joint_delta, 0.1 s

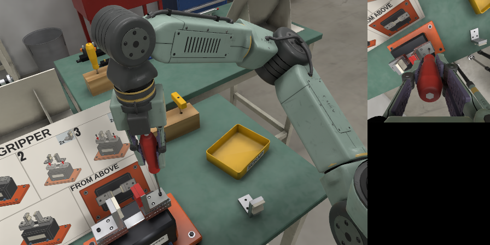R joints 29 112 -60 102 120 -112 -57, 582 195 288, 0 1 -100, -60 -80 0, 26. Torso joints 614. Base. Camera 247 363 697, 59 -45 -67, -66 -75 -8

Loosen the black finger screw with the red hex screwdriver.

R493496499500495494235491 B500500500
